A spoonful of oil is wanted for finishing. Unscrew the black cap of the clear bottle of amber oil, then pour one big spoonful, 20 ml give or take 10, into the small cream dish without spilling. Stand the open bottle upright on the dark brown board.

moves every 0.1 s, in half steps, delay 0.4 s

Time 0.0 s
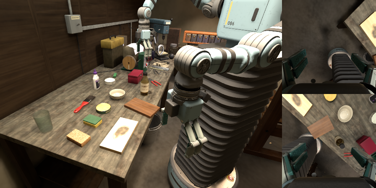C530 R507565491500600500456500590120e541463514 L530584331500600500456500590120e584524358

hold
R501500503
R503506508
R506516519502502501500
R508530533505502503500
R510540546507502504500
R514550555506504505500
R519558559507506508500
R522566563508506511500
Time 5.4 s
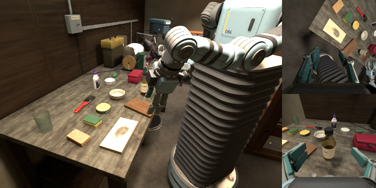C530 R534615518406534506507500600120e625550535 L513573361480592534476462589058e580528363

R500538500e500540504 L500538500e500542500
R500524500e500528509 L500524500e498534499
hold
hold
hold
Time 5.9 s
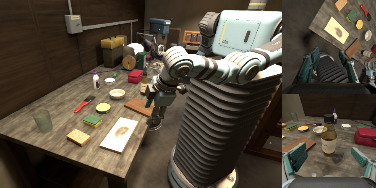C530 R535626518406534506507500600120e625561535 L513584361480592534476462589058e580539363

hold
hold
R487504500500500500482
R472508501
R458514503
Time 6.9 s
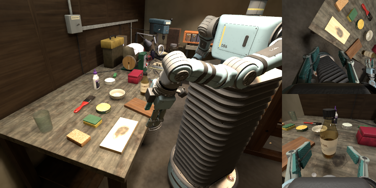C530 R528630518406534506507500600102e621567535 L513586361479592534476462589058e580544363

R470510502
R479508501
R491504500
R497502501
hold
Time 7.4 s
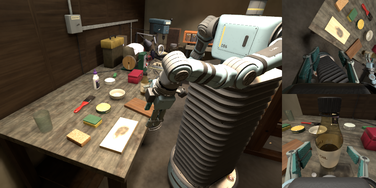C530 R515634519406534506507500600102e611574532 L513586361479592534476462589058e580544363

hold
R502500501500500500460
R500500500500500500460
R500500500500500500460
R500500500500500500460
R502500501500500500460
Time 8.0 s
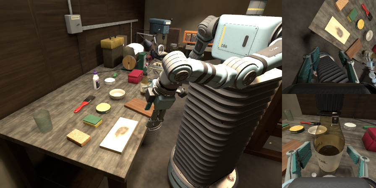C530 R513635519406534506507500600102e609575531 L513586361480592534476462589058e580543363

R500500500500500500460
R500500500500500500490
R500500500500500500490
R500500500500500500490
hold
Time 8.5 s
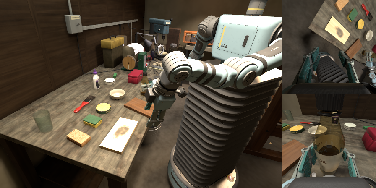C530 R513635519406534506507500600062e609575531 L513586361480592534476462589058e580544363

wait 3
R500488491500498500500 L499498502498510504500
R499472484502494501500 L498496504498520508500
R496456469504488502500 L499494506495532513500
R494446454507482504500 L499492506493542519500
R492446437509476505500 L497490510491550522500
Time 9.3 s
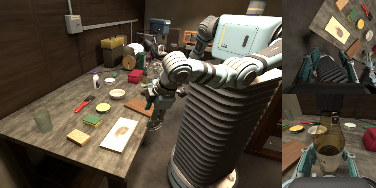C530 R513635519406534506507500600062e609575531 L513586361480592534476462589058e580544363

R489452425509470505500 L497488510491554522500
R489462413511466506500 L496488512490556524500
R487468408512462504500 L496490512492556525500
R488472406512462502500 L497490510492554525500
R489474404515460501500 L497488510492554525500
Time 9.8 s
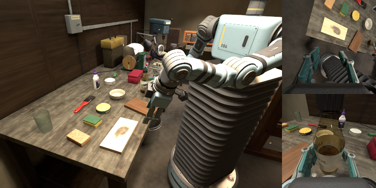C530 R512625510406534497495495600062e609571536 L512584363478591536510465593058e580544363

R489474404515460501500 L497488510489556526500
R489474404514460498500 L499490511489556526500
R489472404514462498500 L499488511491554527500
R489472404514462498500 L497488510491554527500
R490474402515460497500 L497488510490554528500
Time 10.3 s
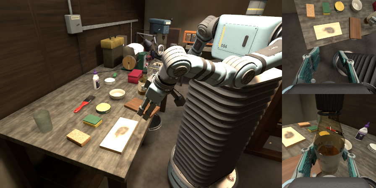C530 R509617487410533472465484592062e606573534 L511581366477589539559481578058e579543364

R491474403515460497500 L499490511491554527500
R493472404516460495500 L498490512490554528500
R491472408514462494500 L499488511490552528500
R492472406516462495500 L499488511488554528500
R491474408517462493500 L499488511488552528500
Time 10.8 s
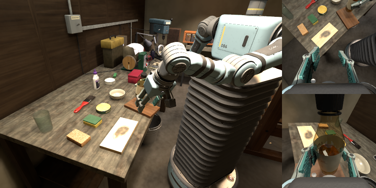C530 R505611463423540450438473574062e598580526 L510578368476587543592505540058e579542364

R491476408518464491500 L498488512489552530500
R491478405518464491500 L499488511491554531500
R490482407518466491500 L499490511490552528500
R490488407518466491500 L500488509489552530500
R491496408519466490500 L499488511489552530500
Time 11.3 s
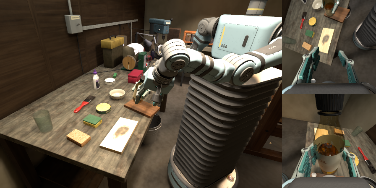C530 R503606439445553435417467545062e584588508 L510575371476586545595531492058e578541365

R493502413519468490500 L499488511489552530500
R494504420517472489500 L499488511490548528500
R494506429516476490500 L500490509491544527500
R495504444513482493500 L501492507493534521500
R499500463509488496500 L502494505494522515500
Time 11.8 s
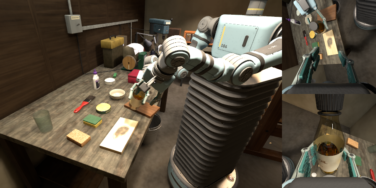C530 R500603414471568432405470511062e567587478 L509572374475584549568551447058e578541365

R500498482 L503496504498512508500
hold
L500498500500500500500
L500500500
hold
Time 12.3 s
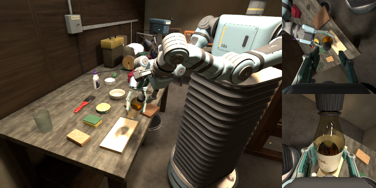C530 R498605398490577438403478488062e556576460 L509570376475582551534557425058e578541366

R501498498 L502502501
L499508506
L495516513
L493528523
L491534527
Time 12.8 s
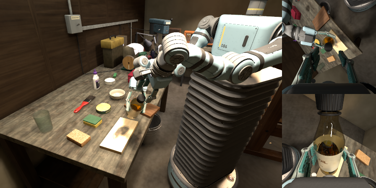C530 R498605397490578438403478488062e556576459 L509570376475582551532557424058e578540366

L489536526
L490532520
L494522517
L496514512
hold
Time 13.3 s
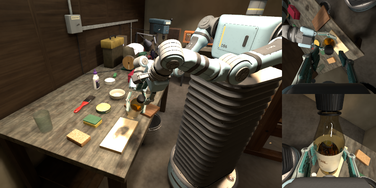C530 R498605397490578438403478488062e556576459 L507576380475582552532557424058e578542369

hold
hold
hold
L500500500500500500460
L500500500500500500460
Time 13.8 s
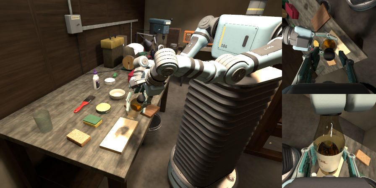C530 R498605397490578438403478488062e556576459 L506581384475582552532557424058e577543371

L500498500500500500460
hold
hold
hold
L502500501500500500460
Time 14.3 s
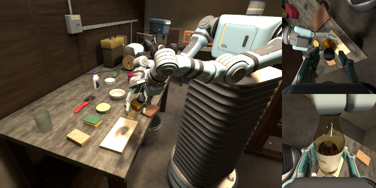C530 R498605397490578438403478488062e556576459 L505581384475582552532557424058e577543371

L502500501500500500468
hold
hold
hold
R500498500502500501500
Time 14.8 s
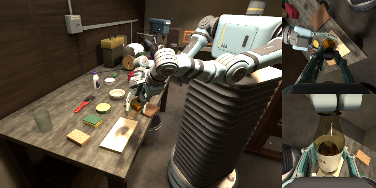C530 R498605397490578438403478488062e556576459 L505581384475582552532557424032e577543371

hold
R502498501
hold
hold
hold
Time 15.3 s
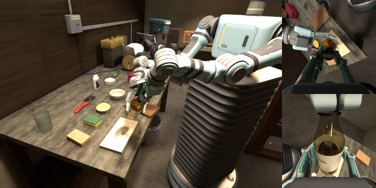C530 R498605397490578438403478488062e556576459 L505581384475582551532557424032e577543371

L500498500506484489500
L500498500511464479500
L500498500519438463500
L502500501526418450500
L502500501528410442500
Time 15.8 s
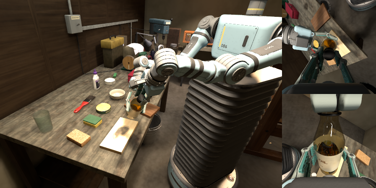C530 R498605397490578438403478488062e556576459 L506581384475582552532557424032e577543371

L500500500528410442500
L500498500527410444500
L500498500529408443500
L501500503529408443500
L502500501529408443500
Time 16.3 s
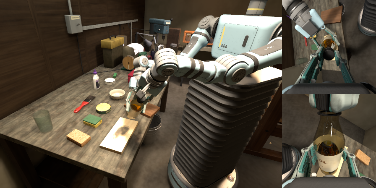C530 R498605397490578438403478488062e556576459 L506581384475582552583546467032e577543371

L501500503528408445500
L499500502529408443500
L499500502529410443500
L500500500528410445500
L502500501528408445500
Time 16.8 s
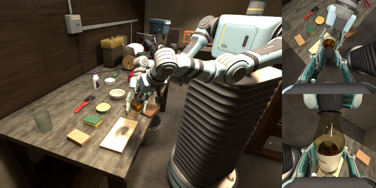C530 R498605397490578438403478488062e556576459 L506581384475582551587496548032e577543371

L501500503528408445500
L499500502528408445500
L499500502528410445500
L499502502529408443500
L499502502528408445500
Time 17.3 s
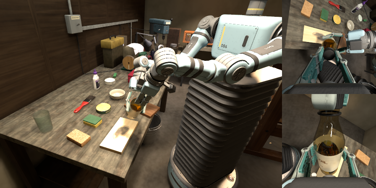C530 R498605397490578438403478487062e556576459 L506581384475582551512450586032e577543371

L499502502529406443500
L499500502528410445500
L499500502528408442500
L499502502527408444500
L501502503527408444500
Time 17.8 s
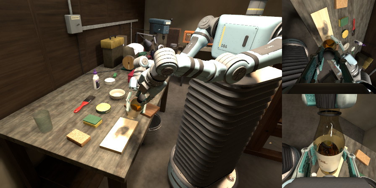C530 R498605397490578438403478487062e556576459 L506581384475582552425450544032e577543371

L501502503528410445500
L499502502525422452500
L499502502519438463500
L502498501510462476500
L504494497
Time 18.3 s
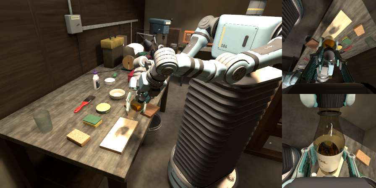C530 R498605397491578438403478488062e556576459 L506581384476582552407496462032e577542370

L505490496
L505488494
L505492496500500500500
hold
hold
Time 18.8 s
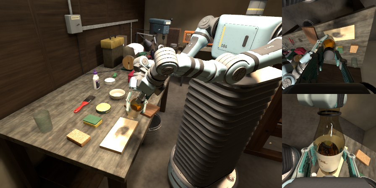C530 R498605397490578438403478488062e556576459 L506580383475582552437527427032e577543370

hold
R498496504 L502492496499500502500
R497496510 L503486490498502504500
R493494521501502503500 L501486485494510508500
R488490537503504506500 L498488483488516514500
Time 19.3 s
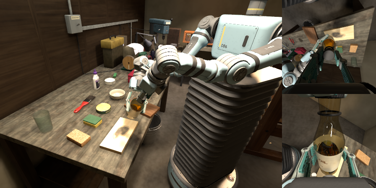C530 R498605397490578438403478488062e556576459 L506579382475582552437526427032e577543370

R477484558504506509500 L491496482481524519500
R470480575506508510500 L484506483476532526500
R467478586508510511500 L481512484472536528500
R466478593509510514500 L479514485469538529500
R463474593509510514500 L479514485468538526500
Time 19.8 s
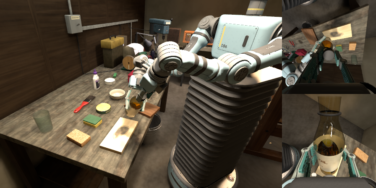C530 R497604401488578439403476489062e556576462 L506576380474583549431519430032e577542369

R464474596507510513500 L481514484468540526500
R465472594506510514500 L483512485469538525500
R465470594508510515500 L482512482467538524500
R463470593508510515500 L482510482467538521500
R463470593508510515500 L484510483465540520500
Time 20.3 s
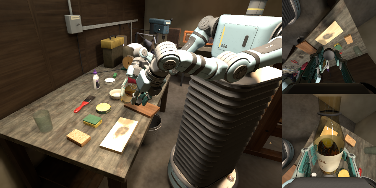C530 R489599423475580445406467495062e553578477 L501579375468587538411487456032e577541370

R465470594508510515500 L483508485466540518500
R465470594508510515500 L483508485466540518500
R465468594508508515500 L486506484465542516500
R466470593508508515500 L486508484465540516500
R465470594508508515500 L486506484464540513500
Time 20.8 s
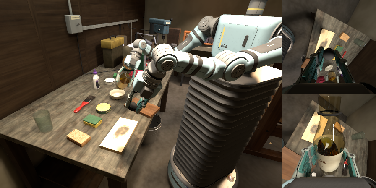C530 R479592447460579453410455501062e550574497 L497583371462589526408461497032e576541372

R465470594508510515500 L486504484464540513500
R465468594508510515500 L486502484465540511500
R465468594507508517500 L488504485463542510500
R467470591507508517500 L488502485464540508500
R465470594507508517500 L487500486462540508500
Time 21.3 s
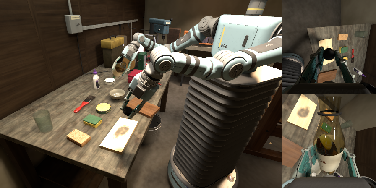C530 R470584472447575460417444504062e551565517 L492585367456589513421455543032e576541373

R467474595509508518500 L487500486462540508500
R466480597509508518500 L487500486461540507500
R466488593507508517500 L489500487464538504500
R466492593507508517500 L490498488467536503500
R468494587508508515500 L493498492474528502500
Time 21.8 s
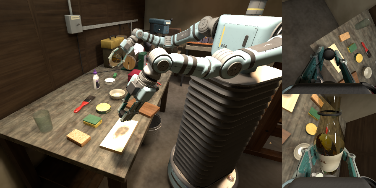C530 R461577496435569468426433506062e554553531 L489586363452587502448470580032e575540375

R474496577507506513500 L494498495483518502500
R480500560506506510500 L497498496490510502500
R486500540504504509500
R492500520
hold
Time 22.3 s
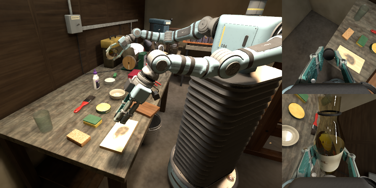C530 R452574520424560475437422506062e555546537 L486586360447585492479496598032e575540376

hold
hold
hold
hold
hold
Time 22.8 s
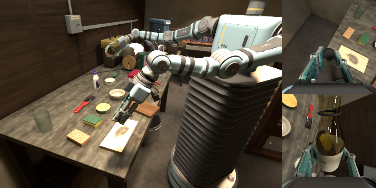C530 R448574530420556478442419505062e554546535 L485586360446584491483500599032e575541377

R504496497 L503498499
hold
hold
hold
hold
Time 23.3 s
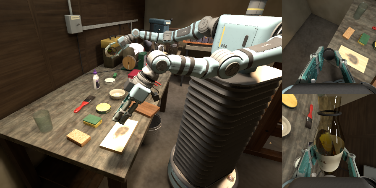C530 R448574530420556479442419505062e554546535 L485586360446584491483500599032e575541376

R501502498 L501504498
R501512498e500514500 L501514498e500512500
R502522501e500524500 L501524498e500526500
R502532501e499536502 L503534499e500538500
R500538500e500540500 L500538500e500540500
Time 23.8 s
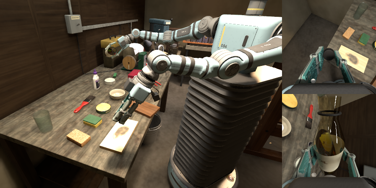C530 R448574530420556479442419505062e554546536 L485586360446584491483500599032e575541377

R501546498e500546500 L500548500e500542500
R502548501e500546500 L500550500e500544500
R502544501e500544500 L503546499e500544500
R503538499e500540500 L503540499e500542500
R503536499e500540500 L503540499e500540500
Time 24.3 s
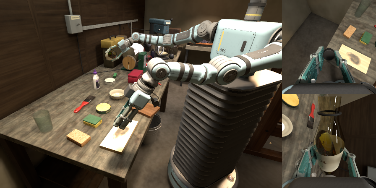C530 R448581529420556478442419505062e554553535 L485593360446584491483500599032e575548376

R502534501e500538500 L501538498e500538500
R500538500e500542500 L501542498e500540500
R500538500e500542500 L501540498e500542500
R501540498e500542500 L502540501e500542500
R503536499e501538503 L502536501e500540500
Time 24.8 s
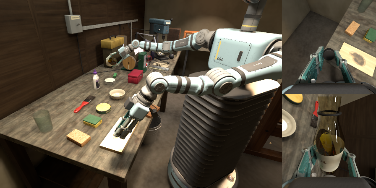C530 R448593529420556479442419505062e554564535 L485605360446584491483500599032e576559376

R503538499e502540501 L502540501e500540500
R502532501e499538502 L501536498e500538500
R500538500e500540500 L501540498e500542500
R500538500e500542500 L501540498e500542500
R501538498e502542501 L500540500e500542500
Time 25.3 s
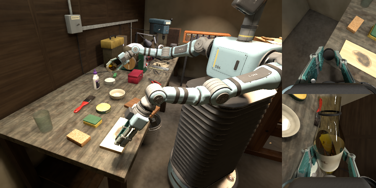C530 R448604529420556478442419505062e554575535 L485616360446584491483500599032e576569377

R503542499e502544501 L502544501e500544500
R503544499e502544501 L502544501e500544500
R502540501e500542500 L501542498e500542500
R502538501e500542500 L501540498e500542500
R502540501e500544500 L501542498e500544500
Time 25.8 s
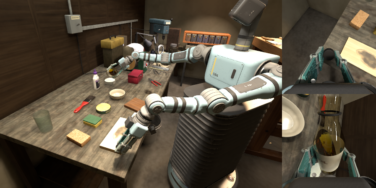C530 R448614529420556479442419505062e554585535 L485626360446584491483500599032e575580376

R501540498e500544500 L502542501e500544500
R501538498e500542500 L502540501e500542500
R500532500e499538502 L500534500e500540500
R502522501e500532504 L501526498e498536499
R503512499e501522503 L501516498e500524500
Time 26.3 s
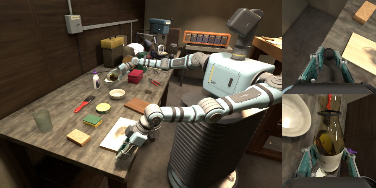C530 R448626530420556478442419505062e554597535 L485637360446584491483500599032e575591376

hold
hold
hold
hold
hold
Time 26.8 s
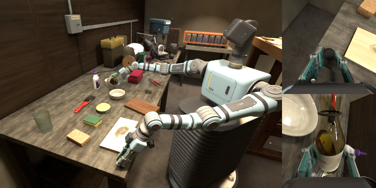C530 R448634530420556479442419505062e554606536 L485646360446584491483500599032e575601376

L502506501
L502512501
L502516501
L501514498
L501508498
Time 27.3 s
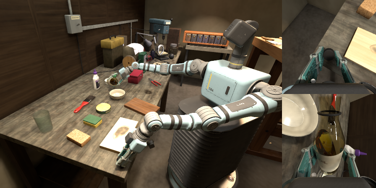C530 R448634529420556479442419505062e554606536 L485646360446584491483500599032e575601376

hold
hold
R500502500504500502500 L500504500500500500518
R499504502507500504500
R499506502511500506500 L503502499
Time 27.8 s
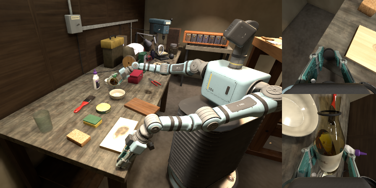C530 R448634530420556478442419505062e554606536 L485648360446584491483500599032e575601376

R499506502514500507500 L504498497
R500502500516500508500 L507488499
R502496501517500506500 L511476501
R502492501516500508500 L512462502
R502492501514500507500 L516454504
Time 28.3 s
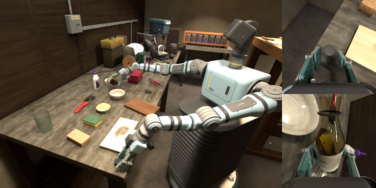C530 R448635530419555481444417501062e555606536 L485648360446584490483501599050e576602377

R500494500512500506500 L517444502
R500492500509500505500 L517440502
R500494500507500504500 L515436501
R503494499507500504500 L512436502
R503496499507500504500 L511446501
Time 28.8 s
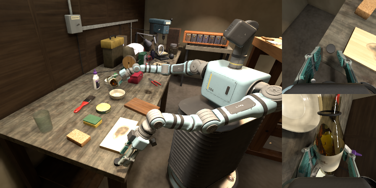C530 R448635530415552489449414490062e557607538 L488641360446584491483500599050e577606378

L508458502
R500496500 L504478500
hold
hold
hold
